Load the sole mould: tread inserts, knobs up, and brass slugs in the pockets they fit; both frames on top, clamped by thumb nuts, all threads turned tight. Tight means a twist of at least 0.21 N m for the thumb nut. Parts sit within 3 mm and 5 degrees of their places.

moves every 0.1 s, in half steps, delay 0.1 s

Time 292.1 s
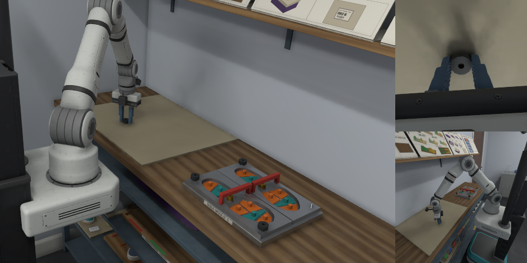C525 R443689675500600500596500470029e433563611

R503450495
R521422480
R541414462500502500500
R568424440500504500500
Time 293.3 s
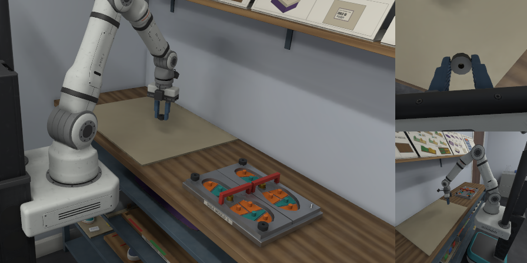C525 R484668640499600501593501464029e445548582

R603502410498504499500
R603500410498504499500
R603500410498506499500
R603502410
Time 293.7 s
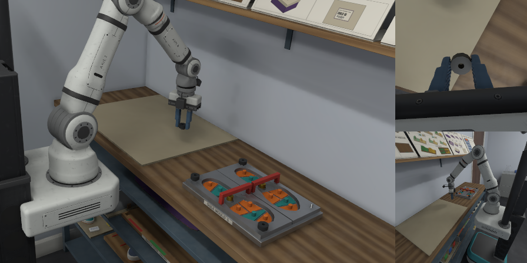C525 R505667623499600500592501461029e453548575

R603502410499504497500
R605502409499504497500
R605500409498504499500
R603500410498504499500
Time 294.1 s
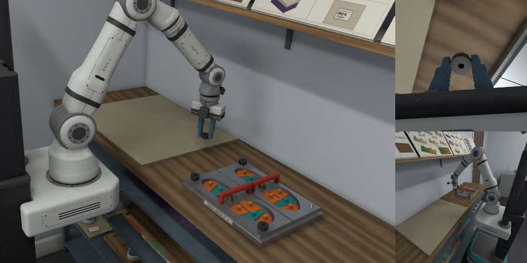C525 R526668605500600501591500459029e462549569

R603502410498504499500
R603502410498506499500
R605502409
R604500411500504500500
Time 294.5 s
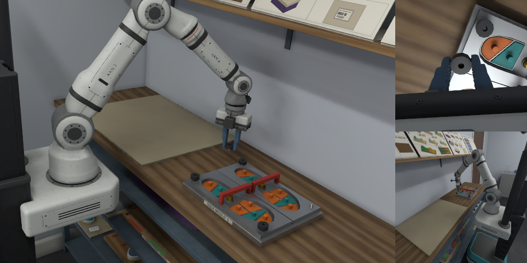C525 R547668587500600500589500455029e474554563

R604500411501504498500
R603500410499506497500
R603502410
R603502410498504499500
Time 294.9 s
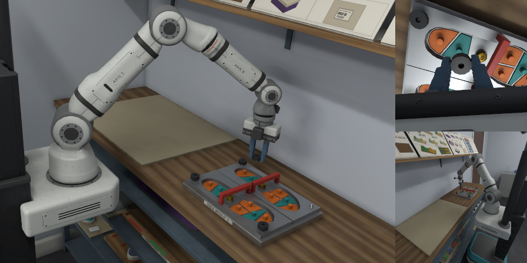C525 R568667569500600500588500453029e486562556

R603502410500504500500
R603502410500506500500
R601504411
R598508414499504497500
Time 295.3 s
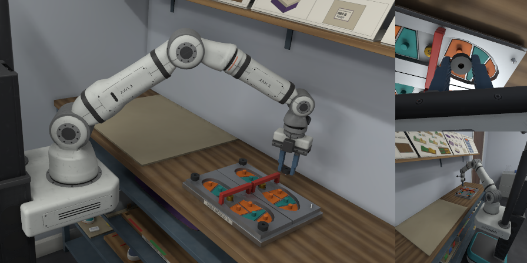C525 R589668551499600500587501450029e500575548

R592514420499504497500
R569520439
R547526460
R523516481
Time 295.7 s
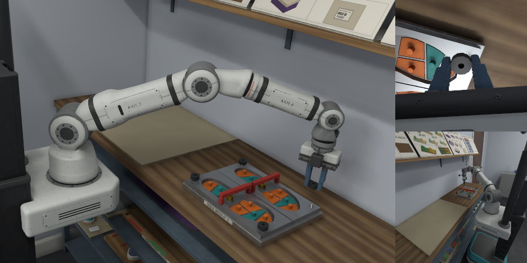C525 R605671537500600500586500448029e513595541

R508506495
hold
hold
R500500500
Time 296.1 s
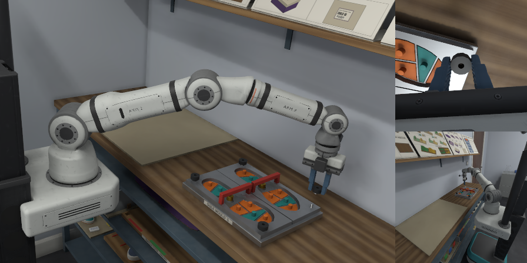C525 R607672536500600500586500448029e515601539

hold
R498500499
R493508491
R489516484
R484522479
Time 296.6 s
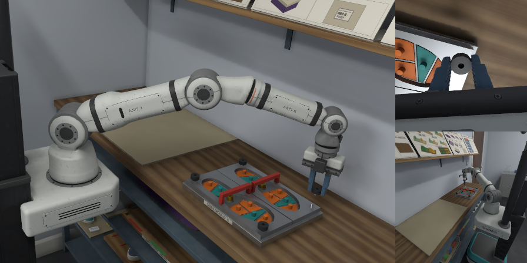C525 R607674535500600500586500448029e515600539

R484522479
R489520487
R497516493
R500516500
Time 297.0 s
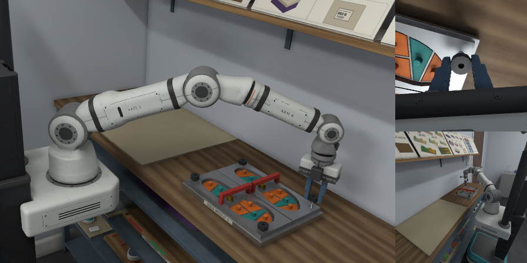C525 R604678531500600500586500448029e514598537

R500516500
R500516500
R500514500
R500510500
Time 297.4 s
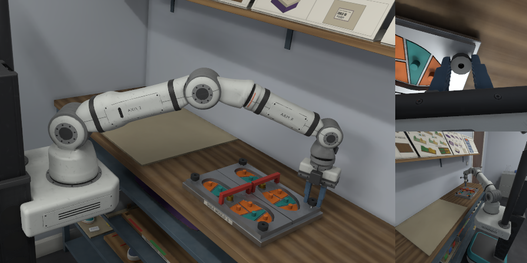C525 R604681531500600500586500448029e514599537

hold
hold
R500502500500550500500
R500502500500600500500
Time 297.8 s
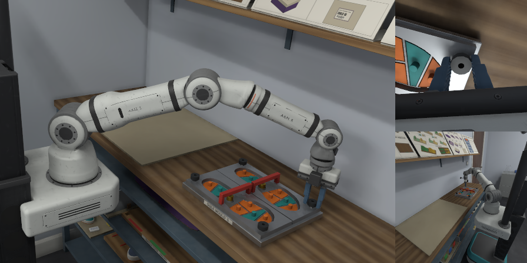C525 R604682532500600500585500447029e514600537

R500502500500624500500
R500502500500626500500
R500502500500626500500
R500502500500626500500
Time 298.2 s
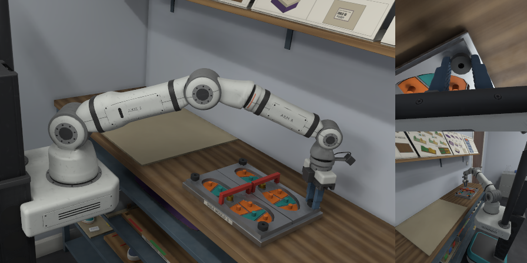C525 R604682532500600500515500401029e514600537

R500502500502626501500
R500502500502628501500
R500502500500628500500
R500502500500626500500
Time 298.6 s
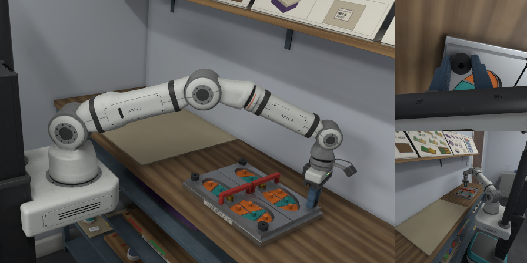C525 R604682531500600500433500426029e514600537

R500502500500626500500
R500502500500626500500
R500502500500626500500
R500500500500626500500
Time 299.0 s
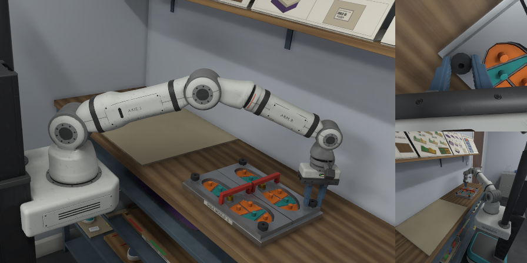C525 R604682531500600500400500504029e514600537

R500500500500628500500
R500500500500628500500
R500500500500626500500
R500500500500618500500
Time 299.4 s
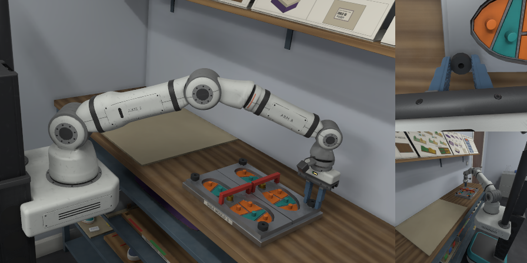C525 R604682531500600500440500580029e514599537

R500500500500578500500
hold
hold
R500500500502500501500
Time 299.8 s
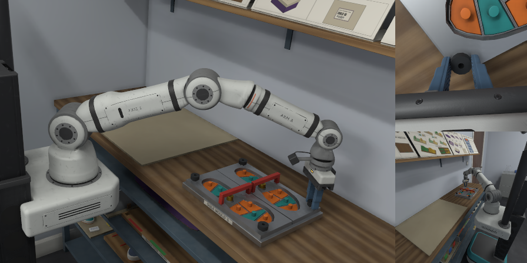C525 R604682531500600500481500598029e514599537

hold
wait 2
R500500500500500500510
R500500500500500500508
hold
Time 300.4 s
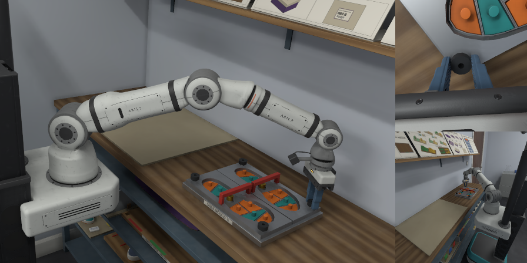C525 R604682531500600500481500598029e514600537

hold
R500500500500474500500
R500500500500428500500
R500500500500390500500
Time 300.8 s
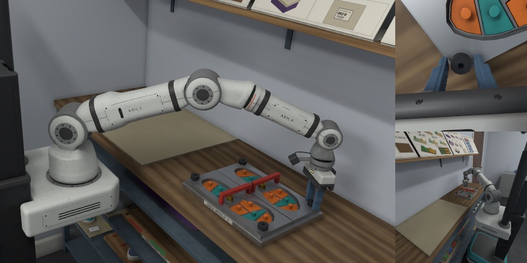C525 R604682531500600500476500597037e514600537

R500500500500374500500
R500500500500372500500
R500500500502374501500
R500498500502374501500
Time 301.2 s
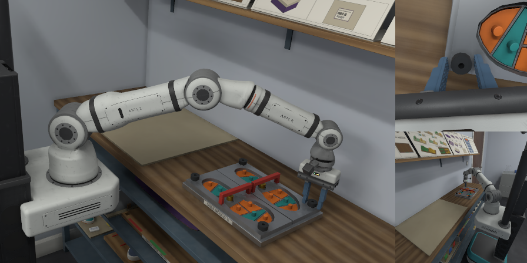C525 R604682532500600499413500549037e514600537

R498498499501374498500
R498498499501372498500
R498500499500372500500
R501500498500374500500
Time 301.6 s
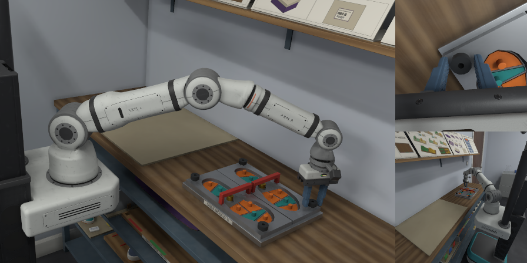C525 R604682531500600500407500463037e514599537

R502500501500374500500
R500498500500374500500
R500500500500372500500
R500500500500374500500
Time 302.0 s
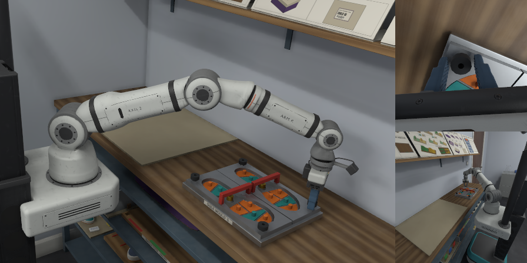C525 R604682531500600500469500405037e514600537

R500500500500374500500
R500500500500374500500
R500500500500372500500
R498498499501372498500
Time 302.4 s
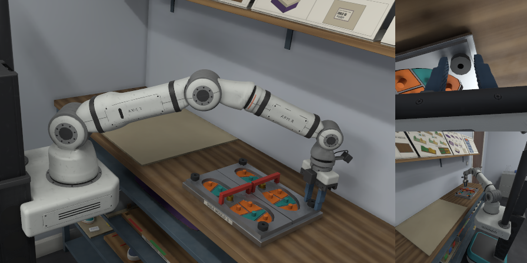C525 R604682531500600500554500416037e515600537

R498498499501374498500
R500498500500374500500
R500502500500374500500
R499502502500374500500
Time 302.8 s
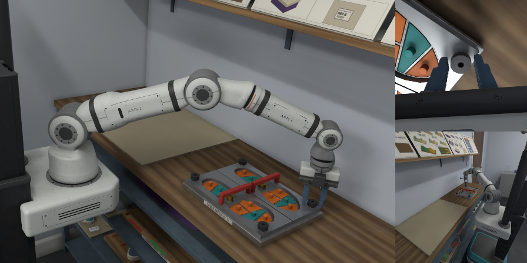C525 R604682531500600500599500489037e515600537

R498500499501374498500
R500498500501372498500
R500498500500372500500
R500500500500400500463
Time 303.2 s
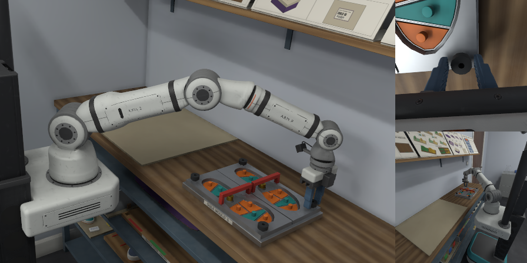C525 R604682531500600500571500570037e514600537

R500500500500448500500
R500500500501484498500
hold
hold
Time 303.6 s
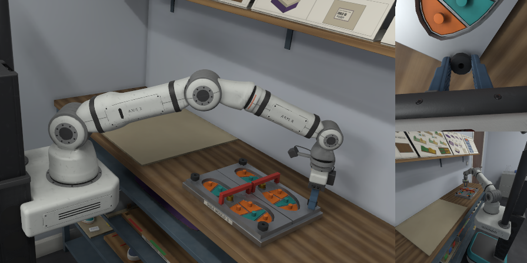C525 R604682531500600500533500594028e515600537

hold
R500498500500528500500
R500498500500574500500
R500498500500610500500
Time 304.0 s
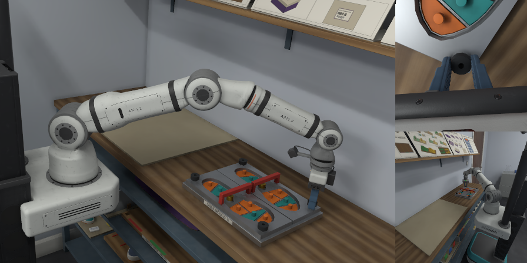C525 R604682531500600500538500592028e514600537

R500498500500624500500
R500498500499628502500
R500498500499628502500
R500498500500626500500
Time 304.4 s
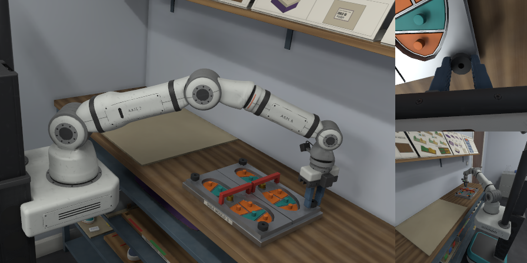C525 R604682531500600500594500535028e514600537

R500498500500626500500
R500498500500626500500
R500498500500628500500
R500498500500628500500
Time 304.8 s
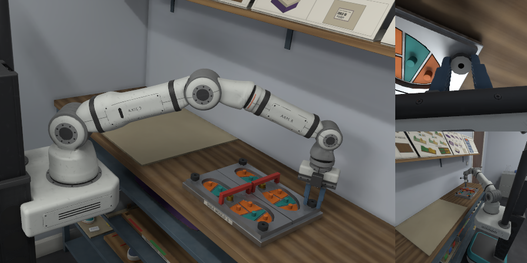C525 R604682531500600500587500450028e514600537

R500498500500628500500
R500498500500626500500
R500498500500626500500
R500498500500626500500
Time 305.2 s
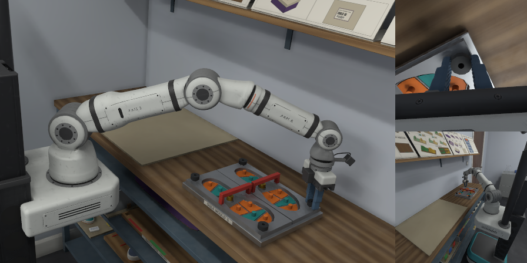C525 R604682531500600500516500401028e514599537

R500498500500628500500
R501498498502628501500
R501498498502626501500
R501498498500626500500
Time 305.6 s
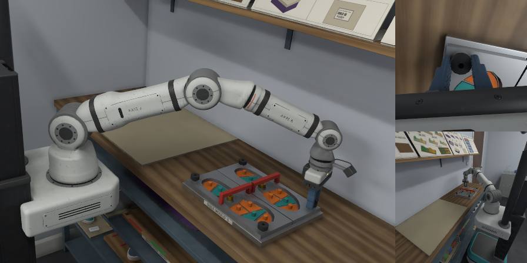C525 R604682532500600500433500425028e514600537

R501498498499626502500
R501498498499628502500
R501498498500628500500
R500498500500626500500
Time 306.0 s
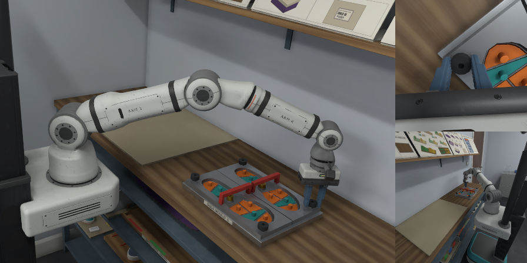C525 R604682532500600500400500504028e515600537

R500498500500626500500
R500498500500628500500
R500496500499628502500
R500496500499600502500
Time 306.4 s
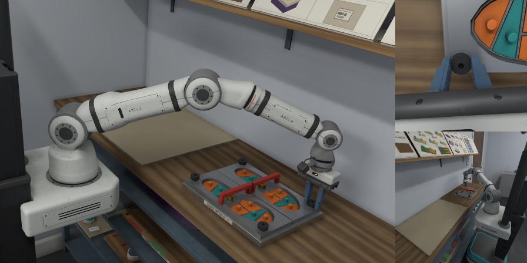C525 R604683532500600500440500580028e514600537

R500496500500552500500
hold
R500496500500502500500
hold
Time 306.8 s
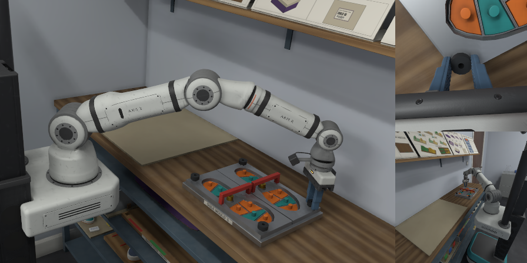C525 R604683532500600500481500598028e515600537

hold
R500496500500500500510
R500496500500500500509
hold
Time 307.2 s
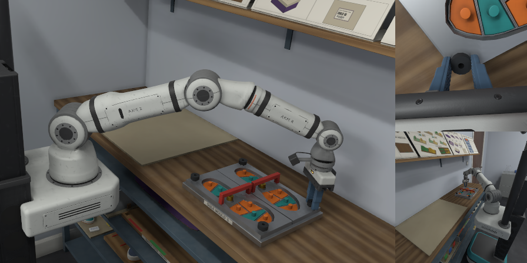C525 R604682532500600500481500598031e515600537

hold
R498502499500492500500
R498502499500450500500
R500500500500406500500
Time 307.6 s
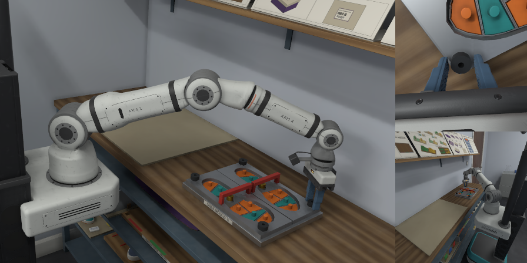C525 R604682531500600500477500597037e515600537

R500500500501380498500
R500500500501374498500
R498498499500372500500
R500500500500374500500
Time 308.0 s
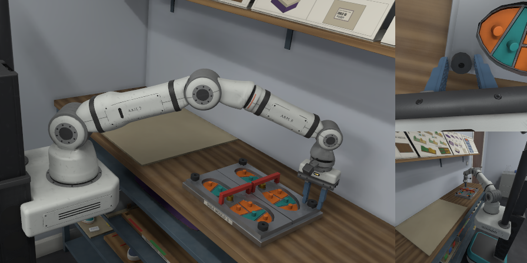C525 R604682531500600500408500539037e514600537

R500500500500374500500
R500500500500374500500
R500498500500372500500
R500500500500372500500
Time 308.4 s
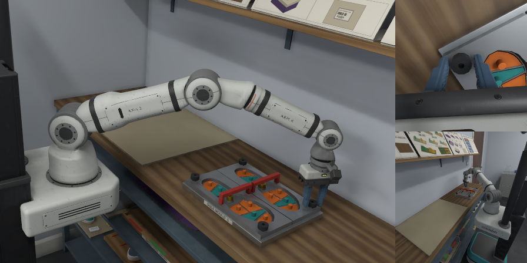C525 R604682531500600500407500464037e514600537

R500500500500374500500
R498500499500374500500
R500500500500374500500
R500500500500374500500
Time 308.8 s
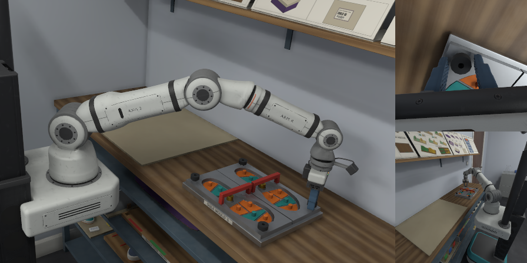C525 R604682531500600500469500405037e514600537

R500500500500374500500
R500498500500372500500
R500498500500372500500
R498500499500374500500
